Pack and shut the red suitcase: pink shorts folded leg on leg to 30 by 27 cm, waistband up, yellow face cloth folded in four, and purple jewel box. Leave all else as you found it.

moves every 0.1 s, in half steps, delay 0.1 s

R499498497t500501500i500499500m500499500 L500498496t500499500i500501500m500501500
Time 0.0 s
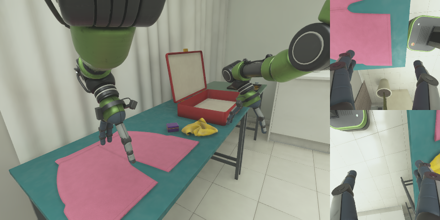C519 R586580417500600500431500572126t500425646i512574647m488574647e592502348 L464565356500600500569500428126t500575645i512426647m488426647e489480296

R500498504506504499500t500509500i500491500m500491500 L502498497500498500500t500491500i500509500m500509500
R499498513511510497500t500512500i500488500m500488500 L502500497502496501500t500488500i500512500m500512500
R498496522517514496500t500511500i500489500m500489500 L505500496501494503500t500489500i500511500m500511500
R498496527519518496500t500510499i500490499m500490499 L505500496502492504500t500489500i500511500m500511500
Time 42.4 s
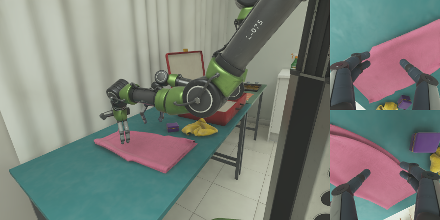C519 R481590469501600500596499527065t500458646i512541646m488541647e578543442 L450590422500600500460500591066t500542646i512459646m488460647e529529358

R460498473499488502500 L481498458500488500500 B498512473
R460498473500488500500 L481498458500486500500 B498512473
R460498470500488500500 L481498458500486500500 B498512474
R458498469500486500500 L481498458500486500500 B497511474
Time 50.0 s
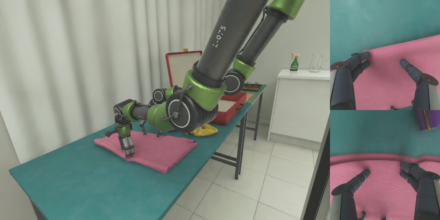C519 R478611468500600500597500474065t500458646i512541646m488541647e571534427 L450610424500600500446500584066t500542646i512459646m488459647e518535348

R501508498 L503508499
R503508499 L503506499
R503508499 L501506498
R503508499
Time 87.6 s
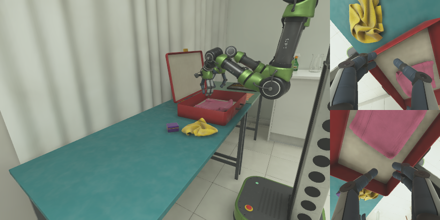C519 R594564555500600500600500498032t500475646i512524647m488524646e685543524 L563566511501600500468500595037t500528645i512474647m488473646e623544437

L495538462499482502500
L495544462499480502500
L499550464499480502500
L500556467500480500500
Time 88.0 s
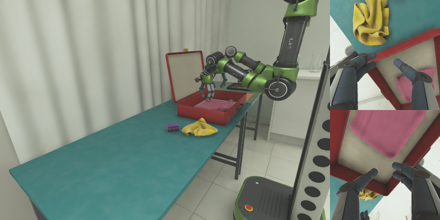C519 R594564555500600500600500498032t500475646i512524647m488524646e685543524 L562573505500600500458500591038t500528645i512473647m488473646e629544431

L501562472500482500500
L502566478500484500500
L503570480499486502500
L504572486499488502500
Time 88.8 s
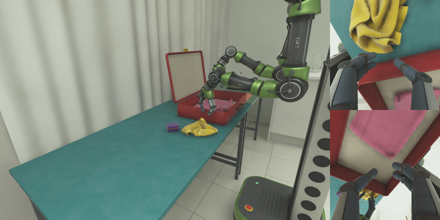C519 R594564555500600500600500498032t500475646i512524647m488524646e685543524 L562594499500600500445500583038t500528645i512473647m488473646e635543425

L503560499500498500500
L502552501
L502546501
L502538501
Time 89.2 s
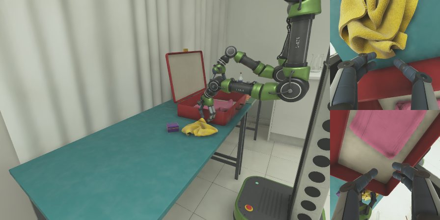C519 R594564555500600500600500498032t500475646i512524647m488524646e685543524 L562604499500600500443500582038t500528645i512473647m488473646e635543425

L503532499
hold
hold
hold
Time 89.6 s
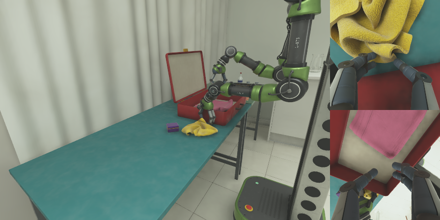C519 R594564555500600500600500498032t500475646i512524647m488524646e685543524 L562610499500600500443500582038t500528645i512473647m488473646e635543426

L501500498
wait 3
L503502499
L503504499
L503506499
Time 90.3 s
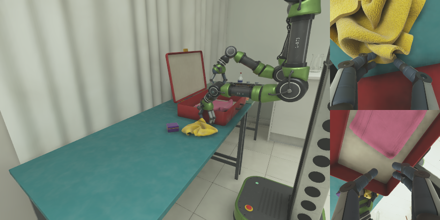C519 R594564555500600500600500498032t500475646i512524647m488524646e685543524 L562611499500600500443500582038t500528645i512473647m488473646e635543426

hold
L500502500
hold
hold
L501502498
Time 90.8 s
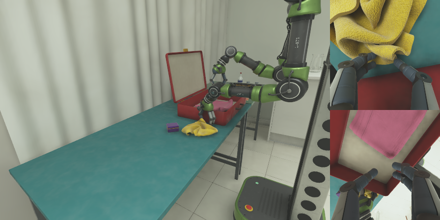C519 R594564555500600500600500498032t500475646i512524647m488524646e685543524 L562611499500600500443500582038t500528645i512473647m488473646e634543426

L503504499
L503504499
L503504499
L501504498
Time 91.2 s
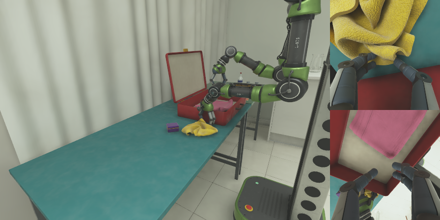C519 R594564555500600500600500498032t500475646i512524647m488524646e685543524 L562612499500600500443500582038t500528645i512473647m488473646e634543426

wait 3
Li500499500
L501502498
L501504498
hold
hold
Li500499501
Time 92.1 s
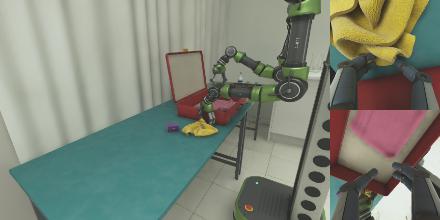C519 R595564555500600500600500498032t500475646i512524647m488524646e685543524 L562612499500600500443500582038t500528645i512473646m488473646e634543426

Lm500499501
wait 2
Lt500495500i500505500m500505500
L501504498
Lt500495500i500505500m500505500
Lt500495500i500505500m500505500
Lt500495500i500505500m500505500
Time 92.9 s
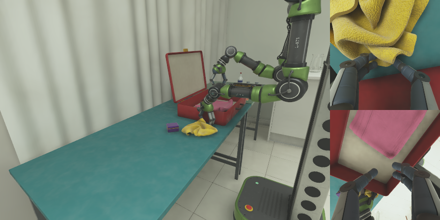C519 R595564555500600500600500498032t500475646i512524647m488524646e685543524 L562612499500600500443500582030t500524645i512477646m488477647e634544426

Lt500495500m500505500
Lt500495500i500504500m500505500
L503502499t500495500i500504500m500505500
Lt500496500i500504500m500505500
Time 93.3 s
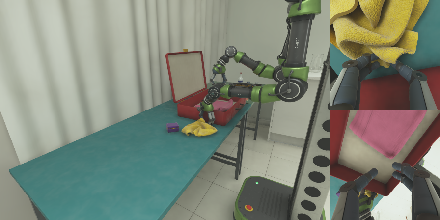C519 R595564555500600500600500498032t500475646i512524647m488524646e685543524 L562613499500600500443500582019t500518645i512481646m488482646e634544426

L503504499t500496500i500504500m500505500
Lt500496500i500504500m500505500
Lt500496500i500504500m500505500
Lt500495500m500505500
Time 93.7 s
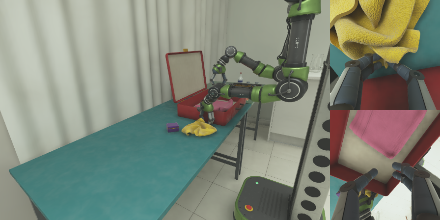C519 R594564555500600500600500498032t500475646i512524647m488524646e685543524 L562613499500600500443500582010t500514645i512486646m488487646e634543426

Lt500495500i500504500m500505500
Lt500495500i500504500m500505500
L503502499500498500500t500499500m500506500
Li500505500m500507499
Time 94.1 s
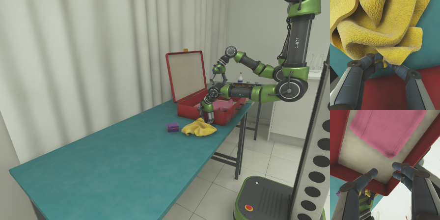C519 R595564555500600500600500498032t500475646i512524647m488524646e685543524 L562612499500600500443500582005t500511646i512488647m488490647e634543426

L501504498t500500499i500506500m500502499
hold
Li500507499
Li500507499
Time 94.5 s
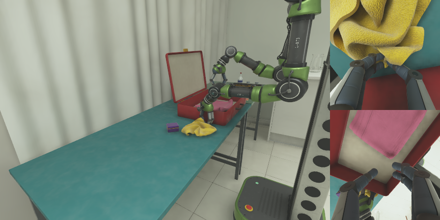C519 R595564555500600500600500498032t500475646i512524647m488524646e685543524 L562612499500600500442500582004t500512646i512491647m488491647e634544426

Lt500493497i500506498m500506498
Lt500480490i500515492m500516493
Lt500469481i500523486m500524487
Lt500467479i500526485m500525486
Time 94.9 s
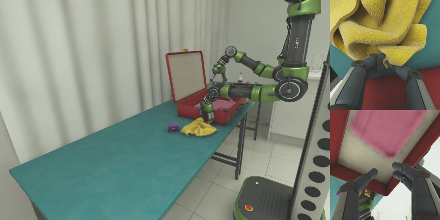C519 R594564555500600500600500498032t500475646i512524647m488524646e685543524 L562612499500600500442500582000t500511645i512494646m488494646e634544426

Li500525485
Lt500469480
L503504499
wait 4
L501494498
L502482497
L502470497
L502460497
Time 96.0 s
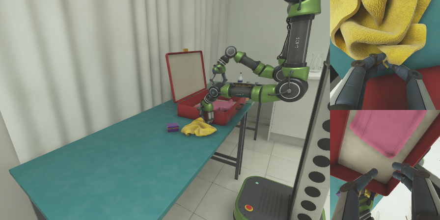C519 R594564555500600500600500498032t500475646i512524647m488524646e685543524 L562611499500600500442500582000t500510644i512494646m488495646e634544426

L499450497
L500444496
L499438494
L497434493
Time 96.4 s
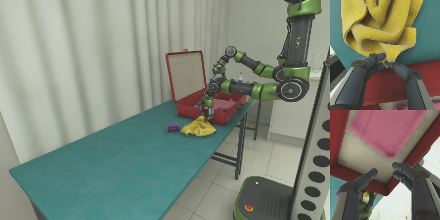C519 R594564555500600500600500498032t500475646i512524647m488524646e685543524 L562603498500600500442500582000t500510644i512494646m488495646e635543425

L494428494502502501500
L494422491502502504500
L492418490504502505500
L491416488505500508500
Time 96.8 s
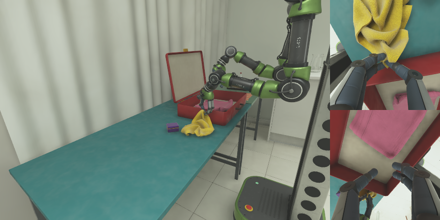C519 R594564555500600500600500498032t500475646i512524647m488524646e685543524 L561592497499600501443499582000t500510644i512494646m488495646e636543425

L489414484505500508500
L486412482506500509500
L483410478506500509500
L480408478507500511500
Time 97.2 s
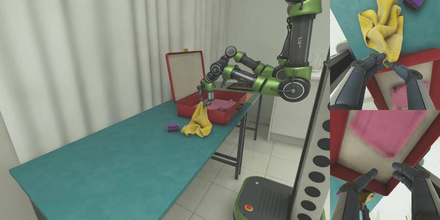C519 R594564555500600500600500498032t500475646i512524647m488524646e685543524 L559577495495600504443494582000t500510644i512494646m488495646e636543425

L480406478507500511500
L480404478507500511500
L484404481507500511500
L489404484509500512500
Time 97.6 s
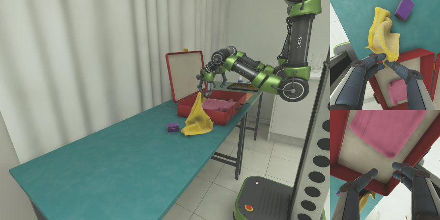C519 R594564555500600500600500498032t500475646i512524647m488524646e685543524 L555560491488599509444486581000t500510644i512494646m488495645e636543426

L491404488510500514500
L490404489512498515500
L491404492514498516500
L490406494513498517500
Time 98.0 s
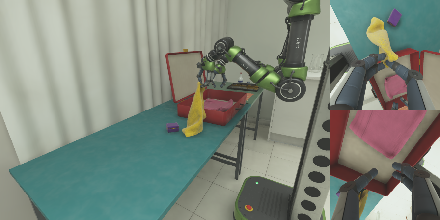C519 R594564555500600500600500498032t500475646i512524647m488524646e685543524 L553546490481597514445477580000t500510644i512494646m488496645e634544428

L490410496513498517500
L489416498511498516500
L491438499
L496464500506500506500
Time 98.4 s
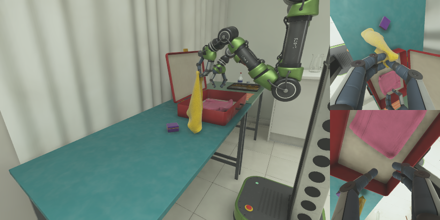C519 R594564555500600500600500498032t500475646i512524647m488524646e685543524 L551532489472594521446467578000t500510645i512494646m488496645e631544430

hold
hold
hold
hold
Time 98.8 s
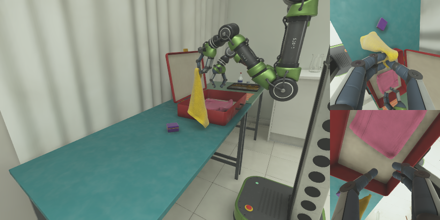C519 R594564555500600500600500498032t500475646i512524647m488524646e685543524 L550529489470593522447465577000t500510645i512494646m488496645e629544431

hold
hold
hold
hold
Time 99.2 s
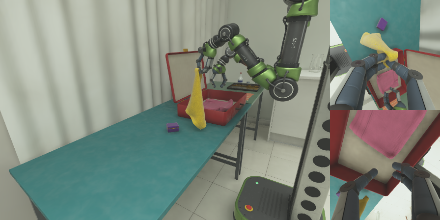C519 R594564555500600500600500498032t500475646i512524647m488524646e685543524 L550529489470593522447465577000t500510645i512494646m488496645e629544431

hold
hold
hold
hold
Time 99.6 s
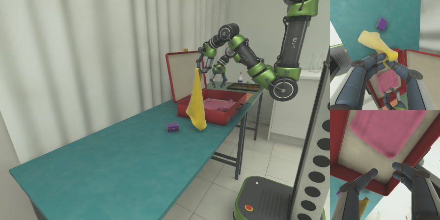C519 R594564555500600500600500498032t500475646i512524647m488524646e685543524 L550529489470593522447465577000t500510645i512494646m488496645e629544431

hold
hold
hold
hold
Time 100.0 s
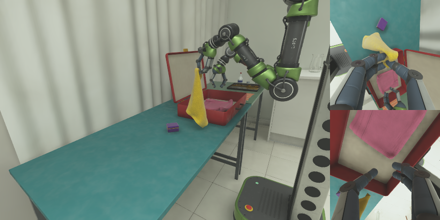C519 R594564555500600500600500498032t500475646i512524647m488524646e685543524 L550529489470593522447465577000t500510645i512494646m488496645e629544431

hold
hold
hold
hold
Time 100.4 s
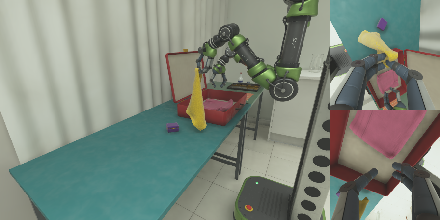C519 R594564555500600500600500498032t500475646i512524647m488524646e685543524 L550529489470593522447465577000t500510645i512494646m488496645e629544431

hold
hold
hold
hold
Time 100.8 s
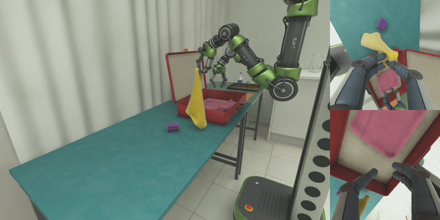C519 R594564555500600500600500498032t500475646i512524647m488524646e685543524 L550529489470593522447465577000t500510645i512494646m488496645e629544431

hold
hold
hold
hold
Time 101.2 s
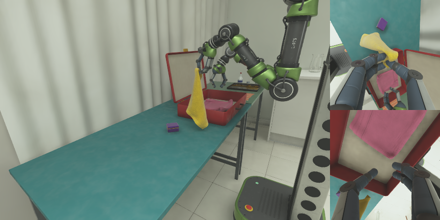C519 R594564555500600500600500498032t500475646i512524647m488524646e685543524 L550529489470593522447465577000t500510645i512494646m488496645e629544431

hold
hold
hold
hold
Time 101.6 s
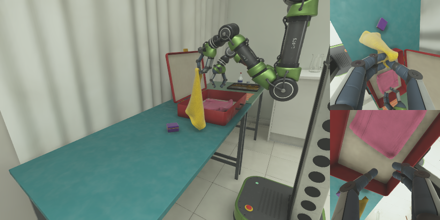C519 R594564555500600500600500498032t500475646i512524647m488524646e685543524 L550529489470593522447465577000t500510645i512494646m488496645e629544431

hold
hold
hold
hold
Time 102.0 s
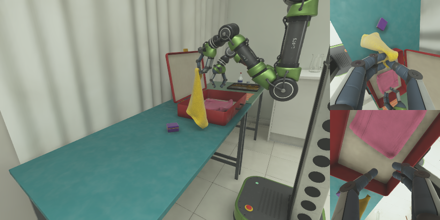C519 R594564555500600500600500498032t500475646i512524647m488524646e685543524 L550529489470593522447465577000t500510645i512494646m488496645e629544431

hold
hold
hold
hold
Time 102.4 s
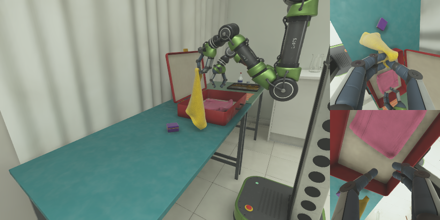C519 R594564555500600500600500498032t500475646i512524647m488524646e685543524 L550529489470593522447465577000t500510645i512494646m488496645e629544431

hold
hold
hold
hold
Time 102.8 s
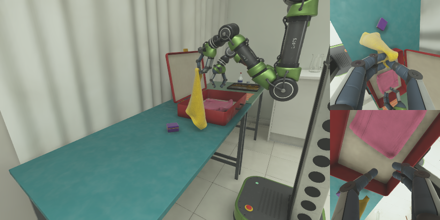C519 R594564555500600500600500498032t500475646i512524647m488524646e685543524 L550529489470593522447465577000t500510645i512494646m488496645e629544431

hold
hold
hold
hold
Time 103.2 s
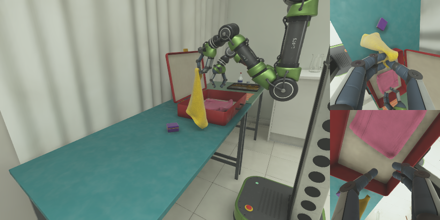C519 R594564555500600500600500498032t500475646i512524647m488524646e685543524 L550529489470593522447465577000t500510645i512494646m488496645e629544431

hold
hold
hold
hold
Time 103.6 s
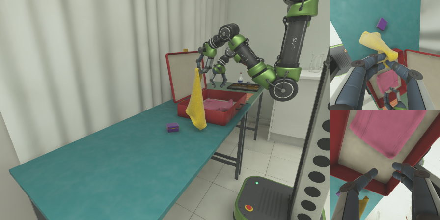C519 R594564555500600500600500498032t500475646i512524647m488524646e685543524 L550529489470593522447465577000t500510645i512494646m488496645e629544431

hold
hold
hold
hold
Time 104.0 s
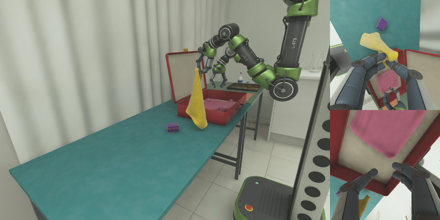C519 R594564555500600500600500498032t500475646i512524647m488524646e685543524 L550529489470593522447465577000t500510645i512494646m488496645e629544431

hold
hold
hold
hold
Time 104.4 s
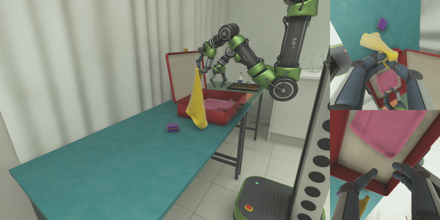C519 R594564555500600500600500498032t500475646i512524647m488524646e685543524 L550529489470593522447465577000t500510645i512494646m488496645e629544431

hold
hold
hold
hold
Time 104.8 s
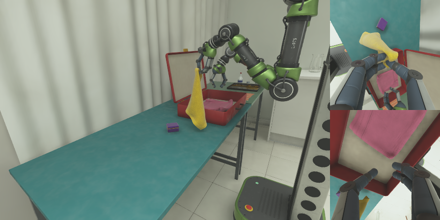C519 R594564555500600500600500498032t500475646i512524647m488524646e685543524 L550529489470593522447465577000t500510645i512494646m488496645e629544431

B500501500
B500506500
L501498498 B499513500
B499522501
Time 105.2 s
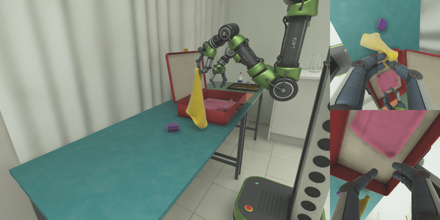C519 R594564554500600499600500498032t500475646i512524647m488524646e684543523 L550529489470593522447465577000t500510645i512494646m488496645e628544431

B499530501
B499538501
B498544501
B498550501
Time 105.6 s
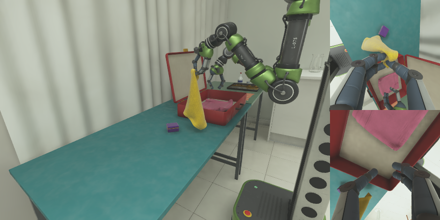C519 R586564543500600500600500498032t500475646i512524647m488524646e678543514 L542529477470593522447465577000t500510645i512494646m488496645e622544421

B498556501
B498561502
B497565502
B497568502
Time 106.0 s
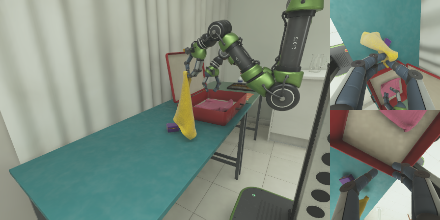C519 R573564523500600500600500499032t500475646i512524647m488524646e665543495 L529529458470593522446465577000t500510645i512494646m488496645e609544402

B497570501
B497571502
B497572502
B497572502
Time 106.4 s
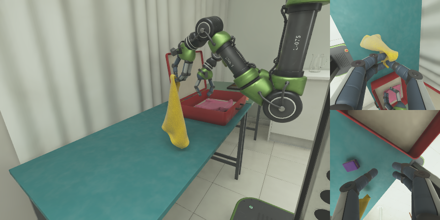C519 R556564498500600500600500499032t500475646i512524647m488524646e649543472 L512529432470593522446465576000t500510645i512494646m488496645e594544378

B497570502
B497567502
B497564502
B498560501
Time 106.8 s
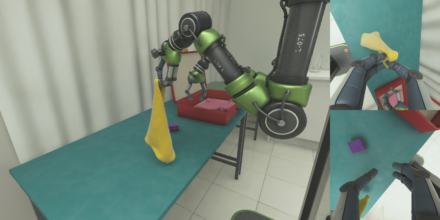C519 R538564471500600500600500500032t500475646i512524647m488524646e629543442 L495529405470593522445465576000t500510645i512494646m488496645e575544348

B498555501
B498549501
B498543501
B499536501
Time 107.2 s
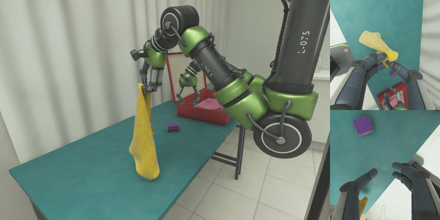C519 R527564455500600500600500500032t500475646i512524647m488524646e620543428 L484529388470593522445465576000t500510645i512494646m488496645e565544334

B499528501
B499520501
B499512500
hold
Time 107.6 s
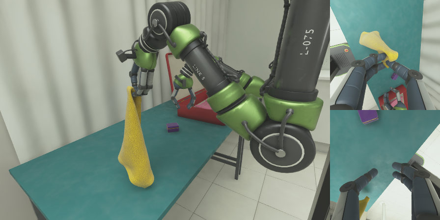C519 R521564445500600500600500500032t500475646i512524647m488524646e613543418 L478529379470593522445465576000t500510645i512494646m488496645e559544324

hold
hold
hold
hold
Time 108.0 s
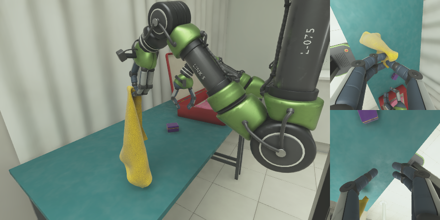C519 R522564446500600500600500500032t500475646i512524647m488524646e613543417 L479529379470593521445465576000t500510645i512494646m488496645e558544323

hold
hold
hold
hold
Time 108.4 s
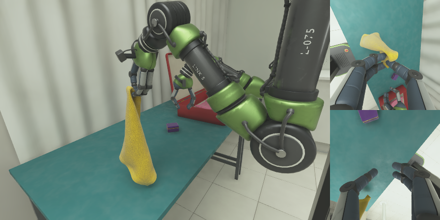C519 R521564445500600500600500500032t500475646i512524647m488524646e613543417 L478529379470593522445465576000t500510645i512494646m488496645e558544323

hold
hold
hold
hold
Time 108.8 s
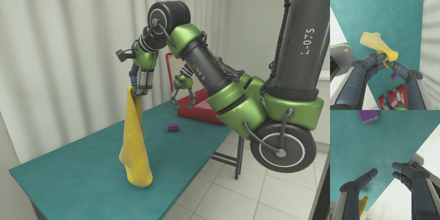C519 R521564445500600500600500500032t500475646i512524647m488524646e612543417 L478529379470593522445465576000t500510645i512494646m488496645e558544323

hold
hold
hold
hold
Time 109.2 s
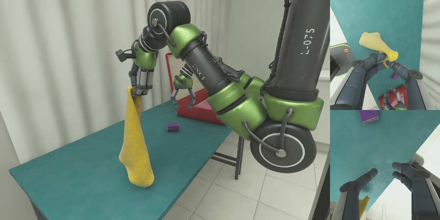C519 R521564445500600500600500500032t500475646i512524647m488524646e613543417 L478529379470593522445465576000t500510645i512494646m488496645e558544323

hold
hold
hold
hold
